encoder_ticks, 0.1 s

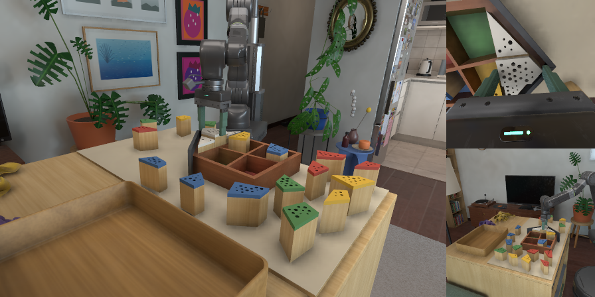R joints -18 42 66 0 72 38, 633 122 112, 1 0 -100, -34 -94 0, 79. Torso joints 433. Base. Camera 1394 466 354, -87 -35 -35, -38 93 2
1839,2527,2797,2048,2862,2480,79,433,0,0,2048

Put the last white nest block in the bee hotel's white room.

1839,2530,2801,2048,2855,2481,69,433,0,0,2048
